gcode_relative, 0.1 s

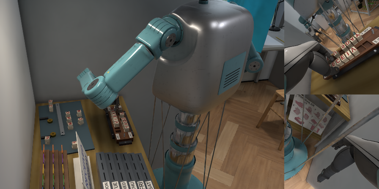R 161 -151 -5, -11 -10 -99, 76 63 -15, 96, tips 15 -12 123, 21 106 124, 4 106 125. L 282 267 70, 1 -4 -100, 41 91 -3, 14, tips 15 -26 124, 15 -68 126, 7 -43 71. Base. Camera -578 987 869, 57 -63 -53, -71 -70 7

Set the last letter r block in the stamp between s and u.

T2 G91 G1 X20.4 Y11.6 Z0.6 A-0.2 B-1.0 C5.8 S14.5
T2 M100 (index) 0.1 -0.5 -0.9
